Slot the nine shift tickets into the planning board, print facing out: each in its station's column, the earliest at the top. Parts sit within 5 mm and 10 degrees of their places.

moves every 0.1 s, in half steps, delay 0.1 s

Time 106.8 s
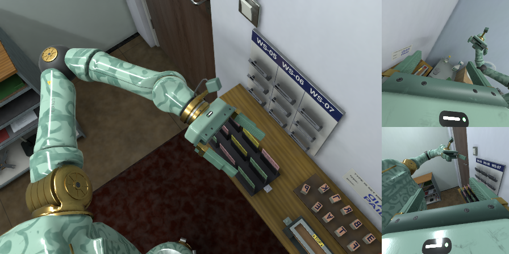C565 R530663234453506588588505546110e505704157 L516669309577516438446464424110e404658367

L563616573479442489500
L540638583489436496500e495622478
L516648579500434503500e481632464
L491660573508434514500e470628450
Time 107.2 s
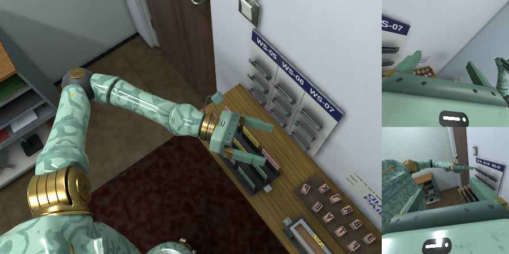C565 R530663234453506588588505546110e505704157 L527698326598505479483456412110e406688363

L470660562513438523500e464614442
L448660551513446533500e458600434
L431658539515454542500e451588429
L419650526514460547500e452574426
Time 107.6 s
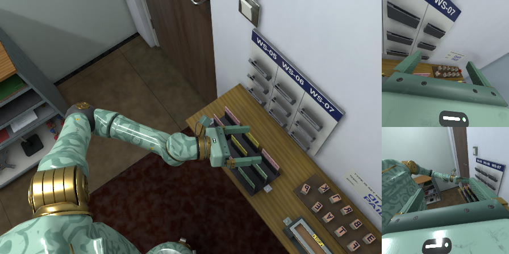C565 R530663234453506588588505546110e505704157 L519727336596523515523465409110e400706353

L412638514513468548500e453560428
L410624505510476548500e455546431
L412606498508482545500e460536437
L419588495505486539500e467526445
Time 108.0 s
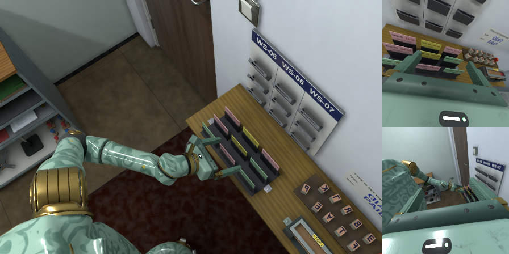C565 R530663234453506588588505547110e505704157 L499756338575554538552488415110e387720335

L433568492503490533500e472520455
L450550491501494524500e481514466
L468532492501496517500e488508479
L485516497e495504491
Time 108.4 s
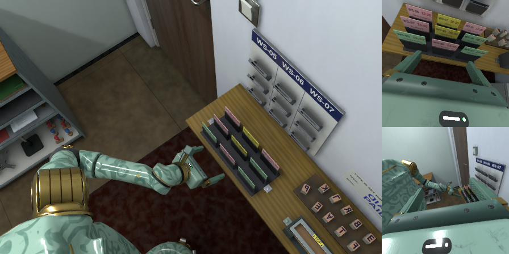C565 R530663234453506588588505547110e505704157 L488767336562566542557499418110e383723327

Le499500498
hold
hold
L499502498
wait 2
L499504498
hold
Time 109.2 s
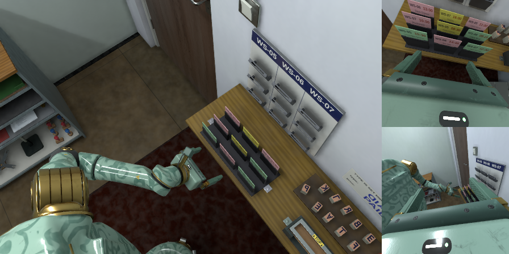C565 R530663234453506588588505547110e505704157 L487768336561567543557500418110e383724327

hold
L501502502500500500484
L509504508
L521506517498500501500
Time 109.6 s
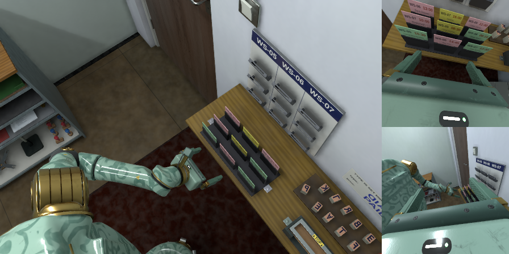C565 R530663234453506588588505546110e505704157 L487768336561567543557500418108e383724327

L541512529495500507500
L554518539491498512500
L554522539490498513500
L543524532491498512500
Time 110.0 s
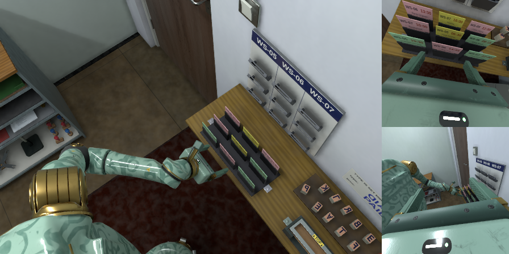C565 R530663234453506588588505546110e505704157 L496771343557572540558500418094e395725332

L531522524493500508500
L521518517497500505500e528504503
L514516512
L511514507
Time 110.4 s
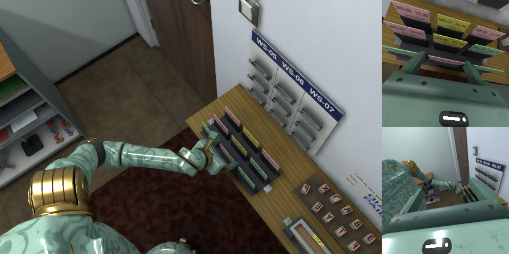C565 R530663234453506588588505546110e505704157 L502775347553576537558500419094e401726334

L505510503
hold
hold
L500500500500500500487
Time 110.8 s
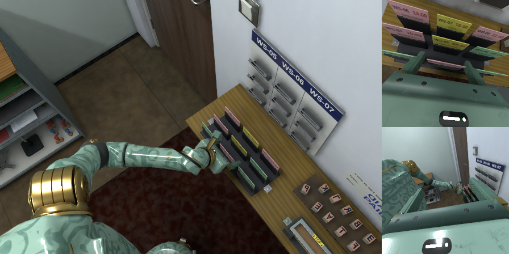C565 R530663234453506588588505546110e504704157 L504776348552577537558500419094e403726333

L500502500
hold
hold
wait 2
L497488502
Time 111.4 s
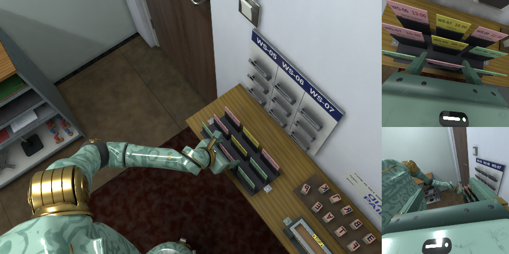C565 R530663234453506588588505546110e504704157 L504776348553577537558500418083e403726333

L497472502
L498458501
L498448501
L498440501e501492512
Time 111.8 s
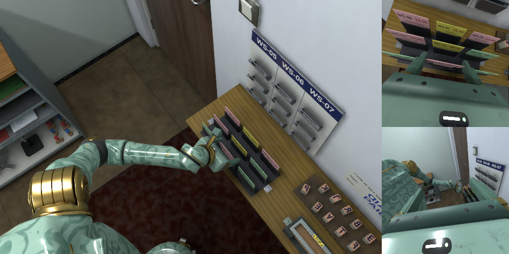C565 R530663234453506588588505547110e505704157 L504770348552577537558500419083e403725335

L504434505e507494512
L522428515502500496500e521492517
L541428529504500489500e530488519
L559446543508500478500e531490516
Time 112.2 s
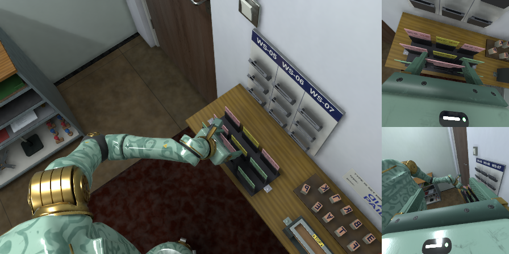C565 R530663234453506588588505547110e505704157 L508753351555574538558499419083e407723339

L569468552512502470500e527494512
L572484553515502468500
L571492551515502468500
L571500551514502469500
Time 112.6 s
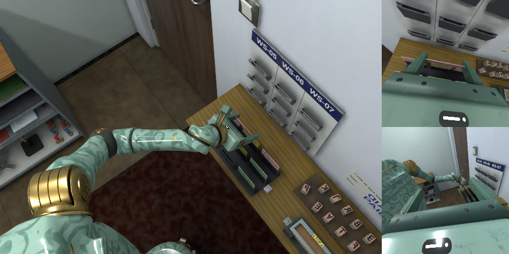C565 R530663234453506588588505546110e505704157 L521748361568559543557495418083e411723340

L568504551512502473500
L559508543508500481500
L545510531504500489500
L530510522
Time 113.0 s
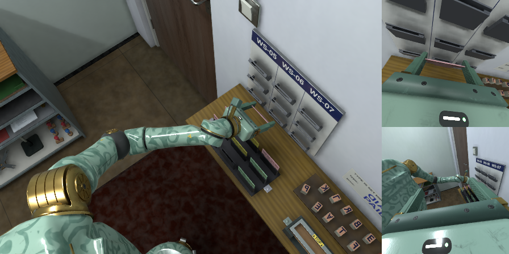C565 R530663234453506588588505546110e505704157 L536749371577544546555491417083e421723339

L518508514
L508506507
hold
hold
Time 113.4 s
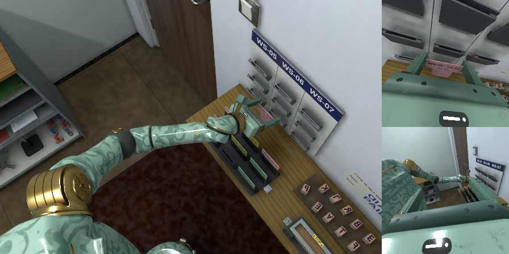C565 R530663234453506588588505546110e505704157 L538750373577544546555491417083e424723339

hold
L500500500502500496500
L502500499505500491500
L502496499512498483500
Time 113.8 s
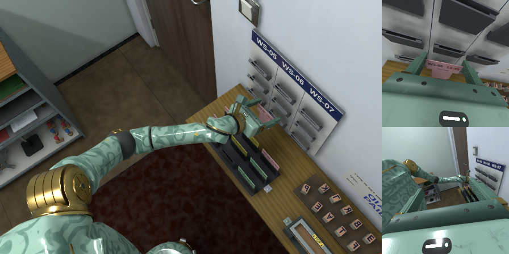C565 R530663234453506588588505546110e505704157 L539750373578541547555491417083e424724338

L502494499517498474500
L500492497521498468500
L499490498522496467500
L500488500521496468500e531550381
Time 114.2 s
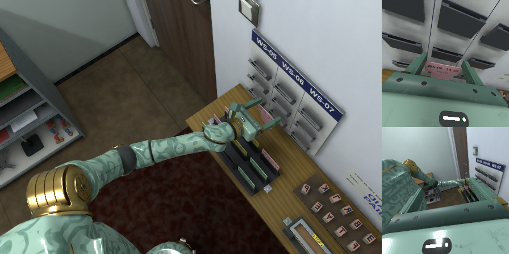C565 R530663234453506588588505547110e505704157 L539747373583517553554491417083e424732324

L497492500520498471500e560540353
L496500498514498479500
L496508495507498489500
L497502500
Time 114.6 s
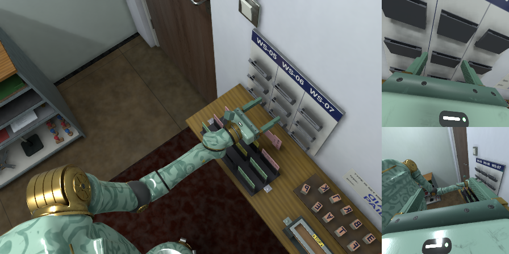C565 R530663234453506588588505547110e505704157 L539746372584500554554491416081e433737304

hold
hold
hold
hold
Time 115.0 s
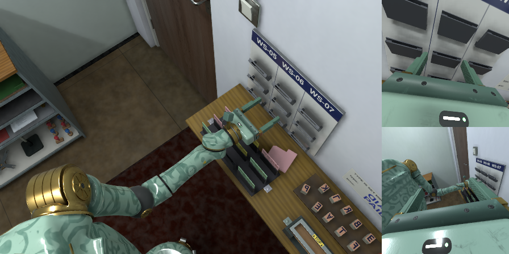C565 R530663234453506588588505547110e505704157 L539746372584499554554491416081e436737300

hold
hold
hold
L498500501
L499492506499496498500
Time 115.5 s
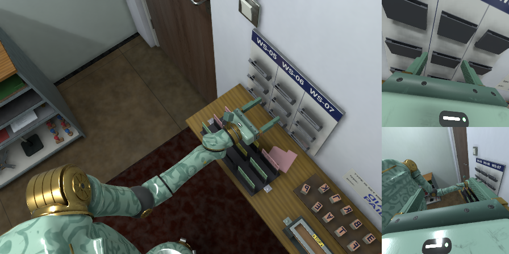C565 R530663234453506588588505546110e505704157 L539746372584499554554491416081e436737300

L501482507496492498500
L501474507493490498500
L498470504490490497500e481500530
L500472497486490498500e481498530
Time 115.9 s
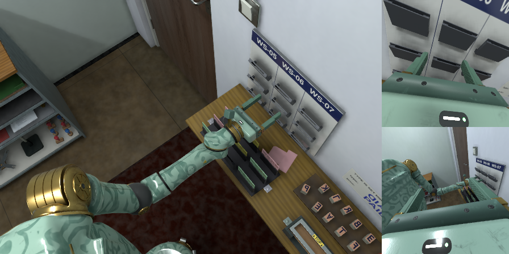C565 R530663234453506588588505547110e505704157 L539742374581500559559488420081e434737302

L502480483481490502500e479498535
L502492468477492506500e474496538
L500508449474496513500e474496541
L495526433471500521500e472494542
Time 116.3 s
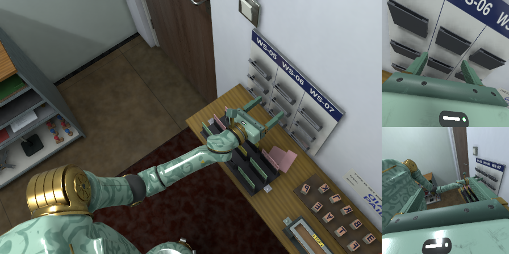C565 R530663234453506588588505547110e505704157 L539738369576511564564478427081e430737308

L487544416470506529500e472492542
L477558403472510535500e471488541
L463570395475512543500e473488539
L449574393480514546500e476488537
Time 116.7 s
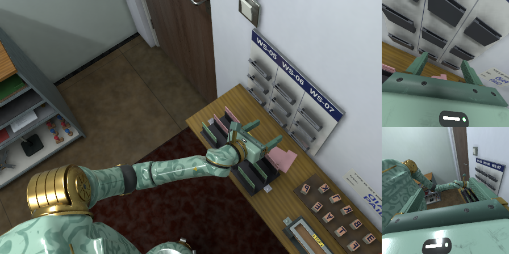C565 R530663234453506588588505547110e505704157 L535747351573539556566477429081e424736316

L437574397484516548500e478488533
L432564411488516546500e481488530
L433554425492516542500e484488525
L440544443494514535500e488490520
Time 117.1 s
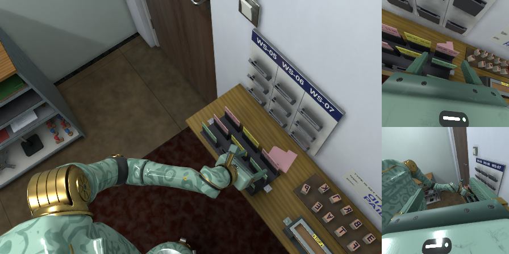C565 R530663234453506588588505547110e505704157 L520762328560569541562493422081e418733324

L453532460497512525500e491494515
L471520477498508517500e496496508
L488510491e500498503
L499502498e503500500
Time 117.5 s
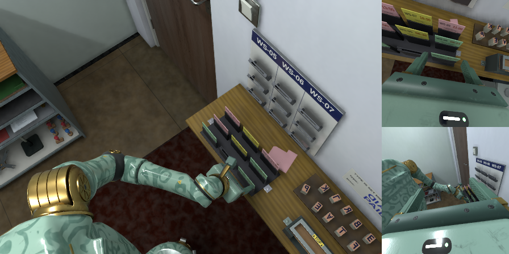C565 R530663234453506588588505547110e505704157 L513766323552577537558500418081e416732326

L500502500e503502500
hold
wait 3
L501500502
hold
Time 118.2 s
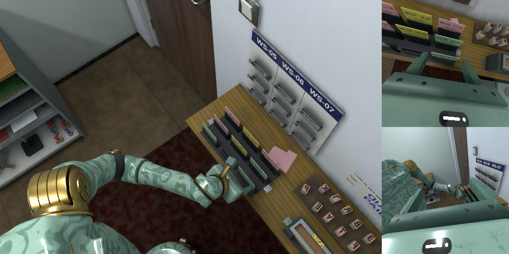C565 R530663234453506588588505546110e505704157 L513766323552577537558499419081e416732326

hold
hold
L502514503500500500513
L507526505
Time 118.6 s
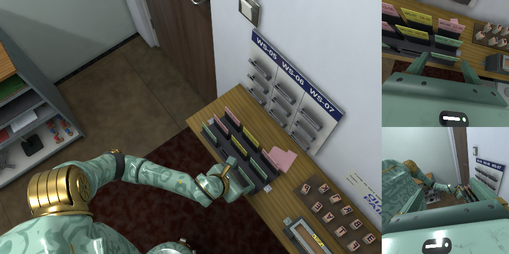C565 R530663234453506588588505547110e505704157 L514766323552577537558499419081e416732326

L513534507
L517536509
L516532510
L513526510
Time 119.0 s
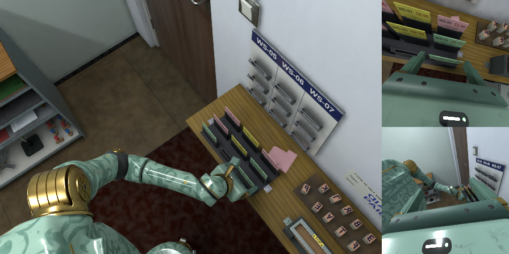C565 R530663234453506588588505546110e505704157 L517773324552577537558500419094e418732327

L511520507
L508516507
L505510503
hold
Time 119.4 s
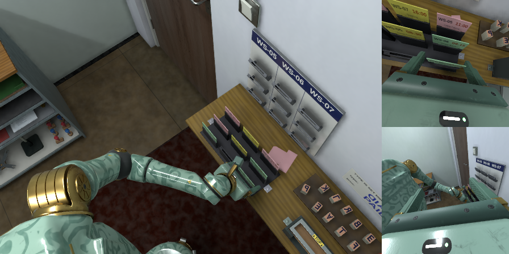C565 R530663234453506588588505546110e505704157 L519776326552577537558500418094e420731327

hold
L497502500500500500486
hold
L498502501
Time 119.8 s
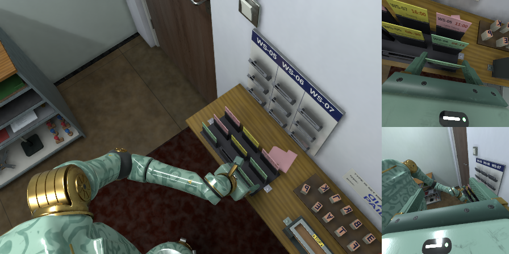C565 R530663234453506588588505546110e505704157 L519776326553577537558499418083e420731327

hold
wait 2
L498486501
L498470501
L500454500
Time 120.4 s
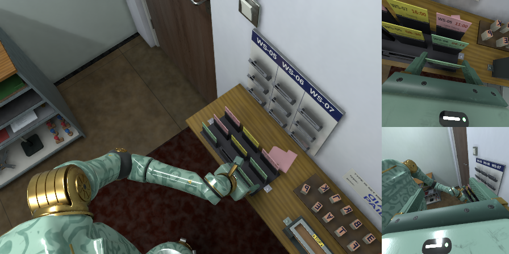C565 R530663234453506588588505546110e505704157 L519775326552577537558499418083e420731327

L500444500
L501436502
L505428503502500499500
L520414509502500493500e524496499
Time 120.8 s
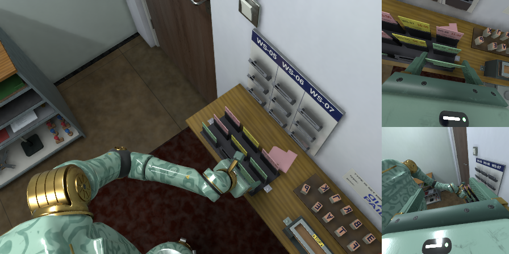C565 R530663234453506588588505547110e505704157 L519764326552577537558500418083e421731328

L536404520506500488500e535492503
L552404530508502478500e540484515
L564410536512502470500
L575422543514502466500
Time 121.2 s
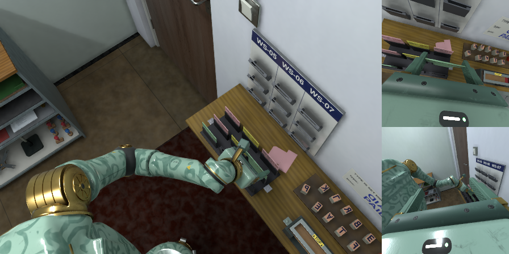C565 R530663234453506588588505547110e505704157 L528742331561568540557497418083e429728331

L578434548514502466500
L582452552512502470500
L582468552511502476500
L568486548508502484500
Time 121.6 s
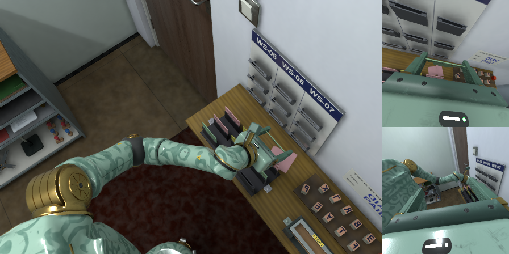C565 R530663234453506588588505546110e505704157 L542730340573552544555493417083e435723335

L551500536503502490500
L533506525
L520508515
L509506508
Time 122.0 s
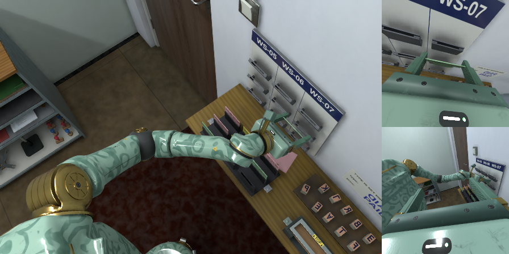C565 R530663234453506588588505546110e505704157 L555728348578544545554491416083e442718337

hold
hold
L499504498
hold
L501506502
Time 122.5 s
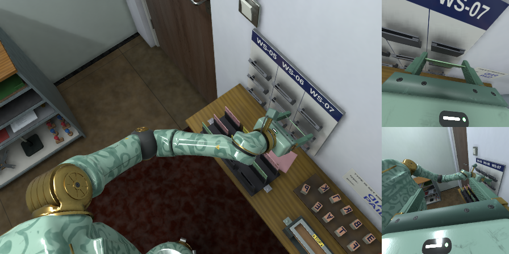C565 R530663234453506588588505546110e505704157 L556729349578544545554491416083e443718337

L504508505
L506510508
L506510508
L503510508
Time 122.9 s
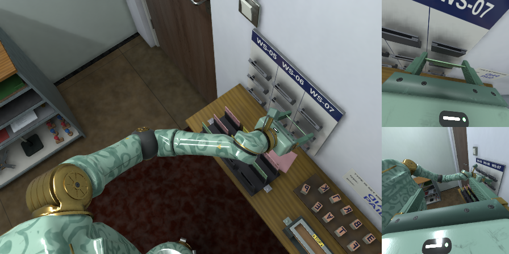C565 R530663234453506588588505546110e505704157 L557730350578544545554491416083e443718337

L501512507501498502500
L502516503504498502500
L508522501507496505500
L514532502508496504500
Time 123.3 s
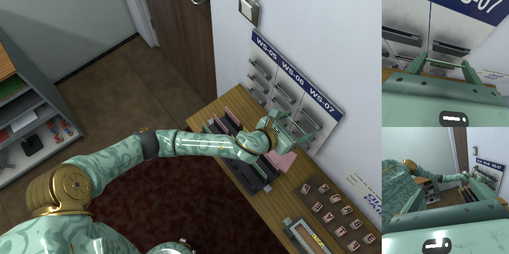C565 R530663234453506588588505546110e505704157 L558733351577544546555493416083e444718337

L518542506509494505500
L516546508
L513540507
L507524505501500502500
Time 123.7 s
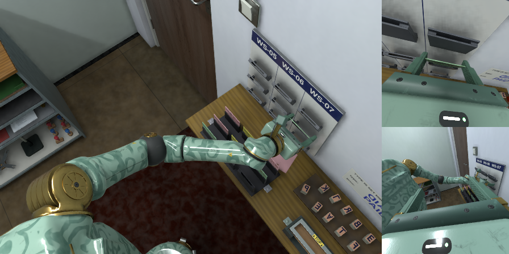C565 R530663234453506588588505546110e505704157 L562742352574544551557499418083e449719332

hold
L500502500500500500500
hold
L500502500500500500511
hold
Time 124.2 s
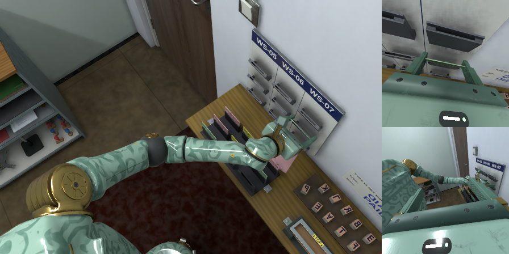C565 R530663234453506588588505547110e505704157 L562743352574544551557499418086e449719332

hold
L499502498
L496502498
L485498491
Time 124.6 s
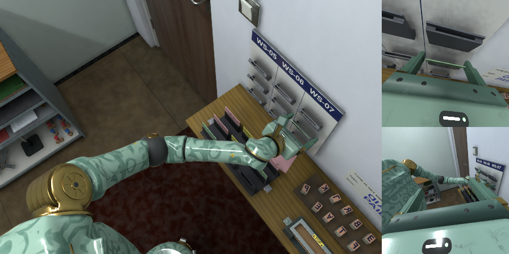C565 R530663234453506588588505546110e505704157 L562743352574544551557500418094e449719332

L471494482
L442494475498500501500
L415500476497500505500
L397510492495500509500e415516524
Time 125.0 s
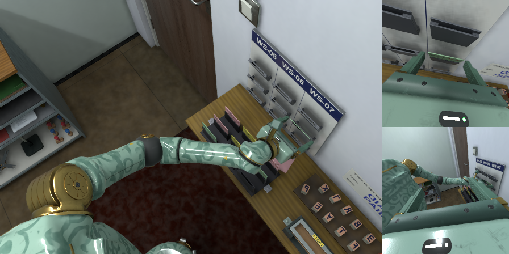C565 R530663234453506588588505547110e505704157 L556741349573545551557499418094e443721333

L393520513491500512500e410504531
L394530530490500516500
L396534539488500520500
L398536542486500521500
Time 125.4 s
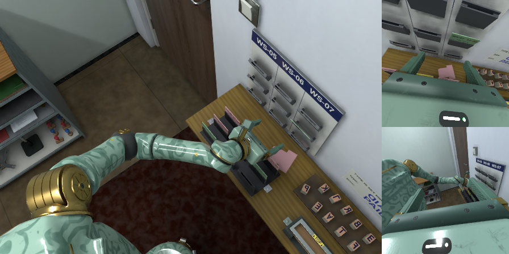C565 R530663234453506588588505547110e505704157 L531746352569555547557499418094e420720342

L401538545486498521500
L402542547488498520500
L403544548486500518500e428438541
L406546546488500517500
